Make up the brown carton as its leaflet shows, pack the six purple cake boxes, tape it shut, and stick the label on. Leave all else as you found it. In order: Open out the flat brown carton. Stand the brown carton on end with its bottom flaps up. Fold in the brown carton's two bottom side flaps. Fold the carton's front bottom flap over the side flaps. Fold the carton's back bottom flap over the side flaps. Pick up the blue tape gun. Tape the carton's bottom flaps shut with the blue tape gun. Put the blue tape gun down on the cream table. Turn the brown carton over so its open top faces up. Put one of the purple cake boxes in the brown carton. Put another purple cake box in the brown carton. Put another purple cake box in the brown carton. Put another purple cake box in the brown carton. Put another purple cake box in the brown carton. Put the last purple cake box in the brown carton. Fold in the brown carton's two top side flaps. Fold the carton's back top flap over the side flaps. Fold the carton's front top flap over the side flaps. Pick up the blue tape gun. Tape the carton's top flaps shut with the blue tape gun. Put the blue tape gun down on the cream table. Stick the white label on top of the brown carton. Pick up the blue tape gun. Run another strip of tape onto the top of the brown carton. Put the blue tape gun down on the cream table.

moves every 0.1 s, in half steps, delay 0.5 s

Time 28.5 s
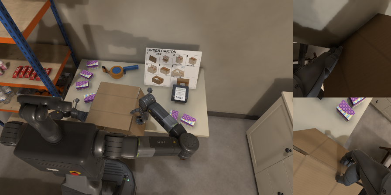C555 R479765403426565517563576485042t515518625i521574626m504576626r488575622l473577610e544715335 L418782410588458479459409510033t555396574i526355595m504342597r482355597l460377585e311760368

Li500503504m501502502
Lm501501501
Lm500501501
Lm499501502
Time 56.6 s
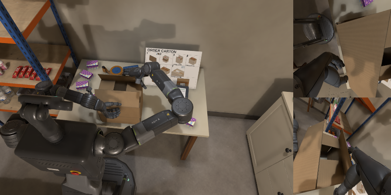C555 R479735445495600504417494556096t515463607i517633604m504630609r487631604l469625583e538685364 L455749409586536536533407515031t515476625i520430626m504430626r488430622l472428609e353721419

R496546482
R497544488i502493505
R497544494
R498540496
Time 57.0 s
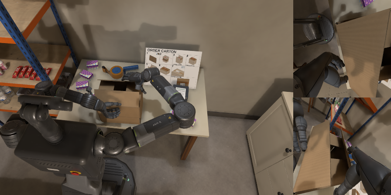C555 R478740439494600504417493556096t515463607i521632605m504630609r487631604l469625583e540687359 L455749409586536536533407515030t515476625i521430626m504430626r488430622l472428609e353721419

R498526498
R500512500500500496500i498497502
Ri497498501
hold
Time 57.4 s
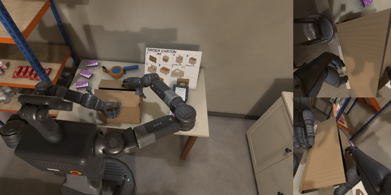C555 R478748436494600504417493555096t515463607i526628608m504630609r487631604l469625583e541690358 L455749409586536537533407514030t515476625i521431626m504430626r488430622l472428609e353721419

R500498502i496499501 L496496496t500502500i500498500m500498500r500498500l500498500
R502472514i495499501 L487488491t500508500i500492500m500493500r500492500l500492500
R505440528t498500500i495499501 L476480487t500513500i500487500m500488500r500488500l501490500
R506422536t500500499i495499501 L470476483t500516500i500483500m500484500r500484500l500484500
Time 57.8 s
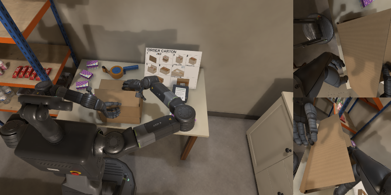C555 R478752436494600504416493554096t515463607i526627609m504630608r487631604l469625583e541691358 L455749409586536537533407514030t515476625i521431626m504430626r488430622l472428609e353721419

R504420534i496499501 L468476482t500518500i500483500m500483500r500484500l500484498
R504420532i498499500e486468522 L468474482t500518500i500484500m500482500r500483499l500485496
R503416530t501500500i501501499e484464522 L470466481502502502500t500518498i500484499m500483499r500483500l500488494
R500408522502500500500i502502498 L481434488511512507500t500512498i500488498m500487499r500490500l499490495
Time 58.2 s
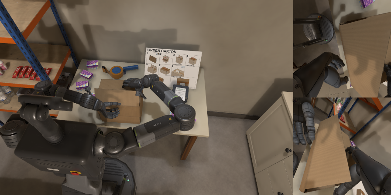C555 R478747439495600504416494554096t514463607i522629608m504630608r487631604l469625583e540690359 L453747408586536537533407514044t515483625i521424626m504423626r488423622l473421609e352720419

R494404519504500500500i502502499 L492398497521522512500r500493500
R480416538508500499500 L498378502526528515500r500496500
R467436564512502501500 L497376508528530517500l500498499
R457456583514502500500 L485384532528532519500
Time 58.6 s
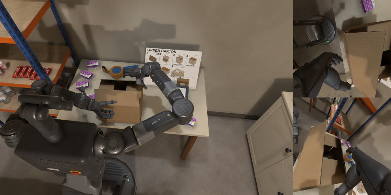C555 R480732445496600503416494555096t515463606i518628609m504630608r487631604l469625583e538685363 L447742405586536536533407514084t515503625i521404626m504404626r488404622l473404607e349718419

R454468588514502500500 L476400557528532519500
R452474590514500500500 L465422582526530519500
R456478588516500500500 L461444597524528517500
R457478585516502500500 L458464607520526516500
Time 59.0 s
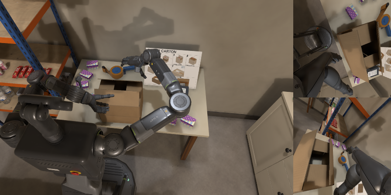C555 R478715452496600507416492554096t515463606i521630607m504630608r487631604l469625583e535679367 L446722404588539528542409495096t515512623i521395624m504394625r487393622l472396602e351703422

R462480577514502500500 L456478610518524516500
R475488547 L454488610518520514500
L454492612518518514500
L456496612516518514500
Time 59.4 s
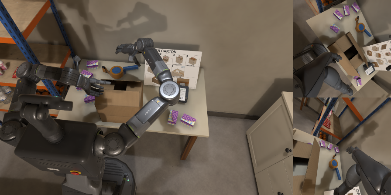C555 R468708474495598518417486554096t515463606i521630607m504630608r487631604l469625583e521675384 L439702420586548515550421465096t515512623i521395624m504394625r487393622l472395602e342686421

L458496609516518514500
R502496496502500500500 L458500609516518514500
R500498498 L458506609516518514500
L456516610516520516500
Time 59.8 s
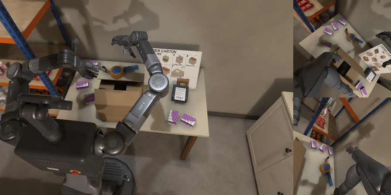C555 R462705485495597523417483553096t515463606i521630607m504630608r487631604l469625583e513675391 L431699441583555509551430450096t515512623i521395624m504394625r488393622l472395602e335686420

L459530601518522518500
L466546590518522520500
L473562580519524522500
L479576563519524522500
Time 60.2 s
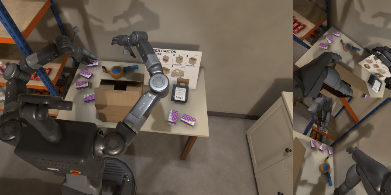C555 R463705485495597525417482553096t515463606i521630607m504630608r487631604l469625583e513675391 L422699464578563504550442436096t515512623i521395624m504394625r488393622l472395602e331686419

L485588548519524524500
L491596531517524522500
L496600519517522522500
L501602508514520521500
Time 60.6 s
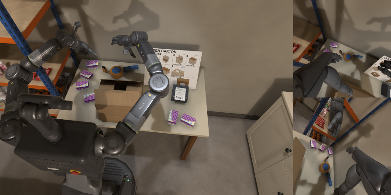C555 R462705485495597525417482553096t515463606i521630607m504630608r487631604l469625583e513675391 L414708486569573499545456422096t515512623i521395624m504394625r488393622l472395602e332688419

L504600502514520521500
L504602498512518519500
L504598496512518519500
L502600496512518519500
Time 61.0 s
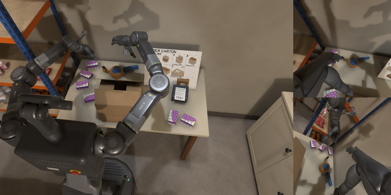C555 R463705485495597525417482553096t515463606i521630607m504630608r487631604l469625583e513675391 L410730496554584497534475409096t515512623i521395624m504394625r488393622l472395602e335696420

L502600496512518519500
L502602496512518519500
L502592498512518519500
L502558498
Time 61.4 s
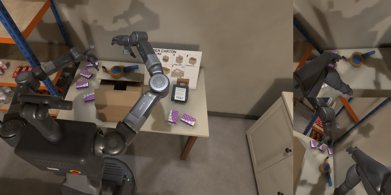C555 R463705485495597525417482553096t515463606i521630607m504630608r487631604l469625583e513675391 L410749496542591498525486404096t515512623i521395624m504394625r488393622l472395602e336703420

L500520498502504504500
hold
L498496496
hold
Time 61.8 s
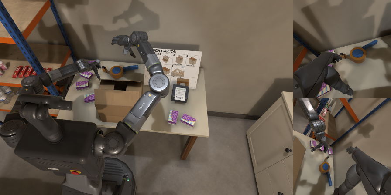C555 R463705485495597525417482553096t515463606i521630607m504630608r487631604l469625583e513675391 L410773496528596502511499401096t515512623i521395624m504394625r488393622l472395602e340713419

hold
hold
hold
hold
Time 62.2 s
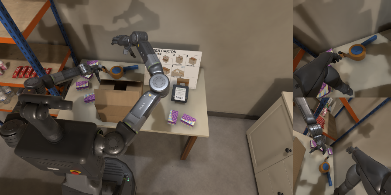C555 R463705485495597525417482553096t515463606i521630607m504630608r487631604l469625583e513675391 L410776496526597502509500400096t515512623i521395624m504394625r488393622l472395602e340715419

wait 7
B501500500
B507497500
B517491500
B530484499
B540479499
B546476499
B548475499
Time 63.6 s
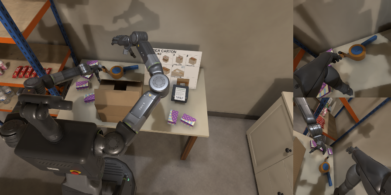C555 R463705485495597525417482553096t515463606i521630607m504630608r487631604l469625583e514675392 L411775496526597502509500400096t515512623i521395624m504394625r488393622l472395602e341715420

B546476499
B540479499
B530484499
B518490499
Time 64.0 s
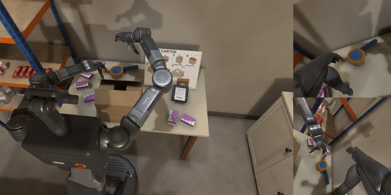C555 R469704495495597525417482553096t515463606i521630607m504630608r487631604l469625583e520675402 L417775506526596502509500400096t515512623i521395624m504394625r488393622l472395602e348715430

hold
hold
hold
hold
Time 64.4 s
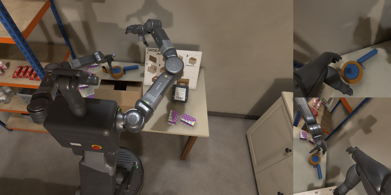C555 R484706515495597524418482554096t515463606i521630607m504630608r487631604l469625583e533675419 L431776526526597502509499400096t515512623i521395624m504394625r488393622l472395602e360714449

hold
hold
hold
hold
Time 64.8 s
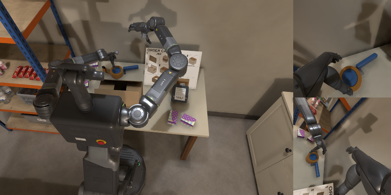C555 R486705517495597525418482554096t515463606i521630607m504630608r487631604l469625583e537675423 L434775529526597502509500400096t515512623i521395624m504394625r488393622l472395602e363714453

hold
hold
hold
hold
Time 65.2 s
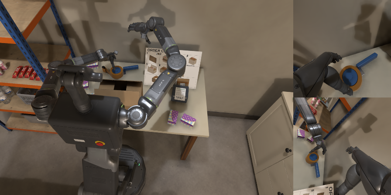C555 R486705518495597524418482554096t515463606i521630607m504630608r487631604l469625583e536675424 L434776529526597502509499400096t515512623i521395624m504394625r488393622l472395602e364715453

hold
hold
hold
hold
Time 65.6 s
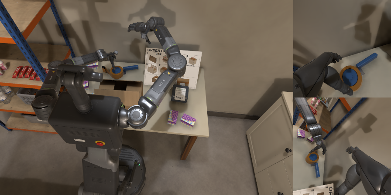C555 R486705518495597525418482554096t515463606i521630607m504630608r487631604l469625583e536675423 L434775529526597502509500400096t515512623i521395624m504394625r488393622l472395602e363715453

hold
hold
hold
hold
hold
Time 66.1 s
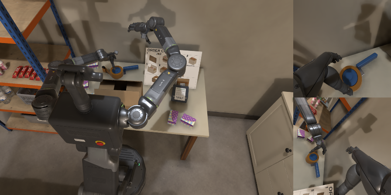C555 R486705518495597525418482554096t515463606i521630607m504630608r487631604l469625583e536675424 L434776529526597502509500400096t515512623i521395624m504394625r488393622l472395602e363715453

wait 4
Li500499500
Lt500502499i500496499m500499500
Lt501509496i500489495m500493497r500497498l500499499
Lt500517491i499486492m500485491r500493495l499494496
Lt502521486i499483487m500483488r500483489l499489492
Lt499515487i500484486m500484487r500483487l498482484
Lt499508492m500489491r500488491l499487488
Lt499502496m500494495r500492493
Lt500501499r500495496l499496495
L500500498t500499501i500501501m500502502r500502502l501502503
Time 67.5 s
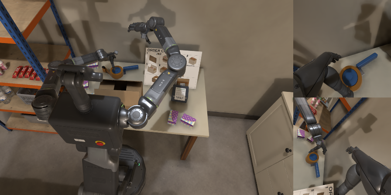C555 R486705518495597525418482554096t515463606i521630607m504630608r487631604l469625583e536675423 L434776529526597502509500400096t515524617i521384620m504383619r487388619l472393601e363715453

L503526494500498500500t500493507i500507506m500508507r500509508l501505505
L509558489500496500500t500488510i500511510m500512510r500511509l501505505
L509572487500494500500i500507506m500506504r500503502l500501501
L507566489t500491504i500504501m500503500r500502501l501502502
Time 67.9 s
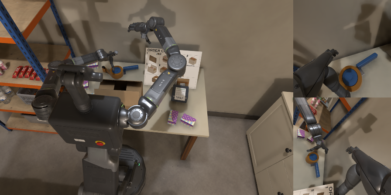C555 R486705518495597525418482554096t515463606i521630607m504630608r487631604l469625583e536675423 L434776529526597502509500400096t515536607i521371607m504370609r487373607l470378588e363715453

L503556494502498500500t500503497i500503502m500503502r500502502
L502546496t500503498l500503503
L500540496
L498538498r500501500l500501501
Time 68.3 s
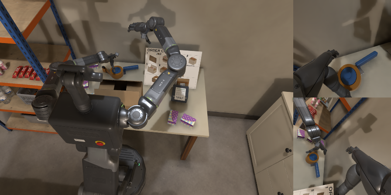C555 R486705518495597525418482554096t515463606i521630607m504630608r487631604l469625583e536675423 L435782528526597502510499401096t515530612i521377613m504377615r487378613l471382592e365718452

L498526498t500499501
Lt500497502
Lt500496502i500505502m500502501r500506504l500505504
L500498496t500496502m500503501l500506504
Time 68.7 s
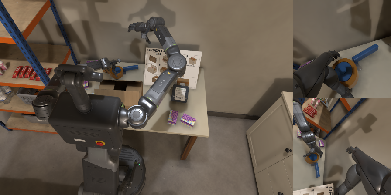C555 R486705518495597525418482554096t515463606i521630607m504630608r487631604l469625583e536675423 L436796527526597503512500401096t515527614i521382617m504382618r488381615l472385594e370725450

Lt500499501i500501500m500501501r500501501l500501501
Lt500496502i500498499m500504503r500504502l500503502
Lt500496502m500504503r500506503l500505504
Lt500496502m500505503r500506503l500504503
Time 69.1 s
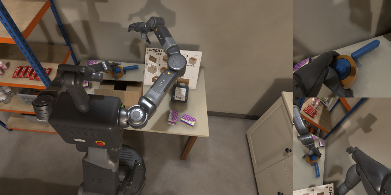C555 R486705518495597525418482554096t515463606i521630607m504630608r487631604l469625583e536675423 L436800527526597503512500401096t515524616i521382617m504383619r488382615l472386595e372727450

Lt500497502m500505503r500505502l500504503
Lt500497502m500501500r500505501l500505503
Lt500496503
Lt500496502m500499499
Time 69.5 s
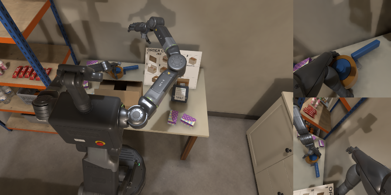C555 R486705518495597525418482554096t515463606i521630607m504630608r487631604l469625583e536675423 L436800527526597503512500401096t515520618i521383617m504386621r488388619l472391599e372727450

Lt500495502r500500501
Lt501486504i500505502m500503501r500496499l500495497
Lt501470505i500512505m500508502
Lt501457502i499520506m500514502r500499499
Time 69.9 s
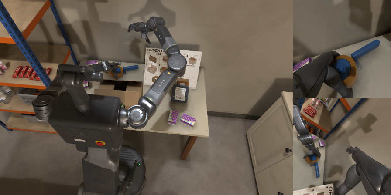C555 R486705518495597525418482554096t515463606i521630607m504630608r487631604l469625583e536675423 L436800527526597503512500401096t515517620i521383617m504389624r488394621l472396602e372727450

Li499520506m500516502r500504501
Li499521506m500518502r500506502
hold
Lm500518502r501504501
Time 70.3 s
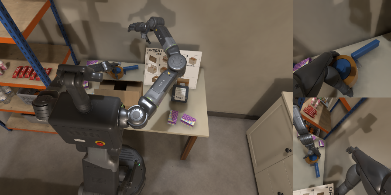C555 R486705518495597525418482554096t515463606i521630607m504630608r487631604l469625583e536675424 L436800527526597503512500401096t515511623i521384618m504388623r487392621l472396602e372727450

Lt500466501r501501500
L498498498
L498478498t499466501r501503501
L498452498r501505501
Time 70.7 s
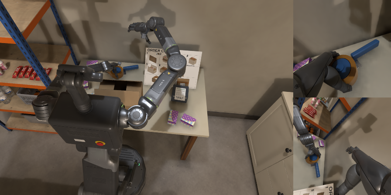C555 R486705518495597525418482554096t515463606i521630607m504630608r487631604l469625583e536675424 L437800527526597504512501401096t516503624i521386618m504389623r487393621l472394601e372727450

L500428500
L500420498
L498404496498496498500
L498384498497490494500
L498370498497486492500
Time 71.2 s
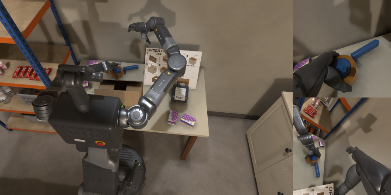C555 R486705518495597525418482554096t515463606i521630607m504630608r487631604l469625583e536675424 L436800527526597503512500401096t515505624i521386618m504388623r487392621l472394601e371727450

L498366498495484493500
L497366494495484493500
L499368488495484491500
L499372472495482491500
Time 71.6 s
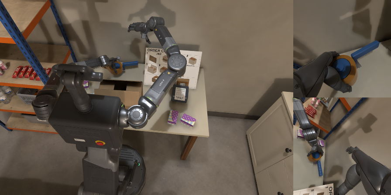C555 R486705518495597525418482554096t515463606i521630607m504630608r487631604l469625583e536675423 L436784527526597503513499401096t514504624i521386618m504388623r487392621l472394601e366719452

L497378456495480489500
L498388434495478489500
L496400418495476489500
L496414402495476489500
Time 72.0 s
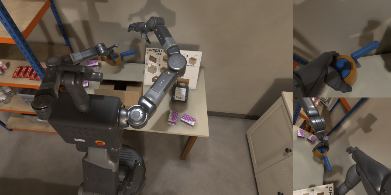C555 R486705518495597524418482554096t515463606i521630607m504630608r487631604l469625583e536675423 L436755527531595503526495403096t514504624i521386618m504388623r487392621l472394601e361703454

L497428392493474489500
L496442386493474489500
L498446381495476489500
L496454384495478489500t501467501m501519502e493462493
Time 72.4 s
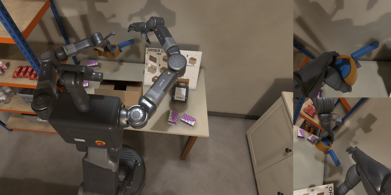C555 R486705518495597524418482554096t515463606i521630607m504630608r487631604l469625583e536675423 L436734519537593505537490408096t514504624i521386618m504388623r487392621l472393601e358695454

L498454381495476489500e494422485
L496456384493476491500e495398476
L497460390493478491500e500396470
L497472424495486495500e503428475
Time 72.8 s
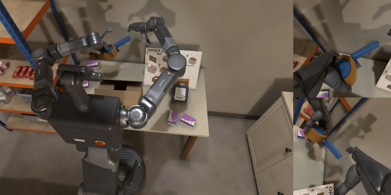C555 R486705518495597525418482554096t515463606i521630607m504630608r487631604l469625583e536675423 L436718497543590509553483417096t514504624i521386618m504388623r487392621l472393601e353688452

L498486468498494498500
hold
Lm501519502r500505502
hold
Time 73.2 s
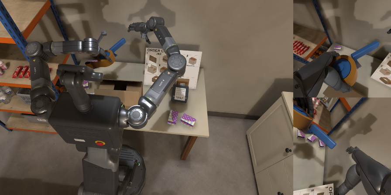C555 R486705518495597524418482554096t515463606i521630607m504630608r487631604l469625583e536675424 L435709471548586514566475429096t514504624i521386618m504388623r487392621l472393601e352669448

hold
Lr501503501
L501494494
hold
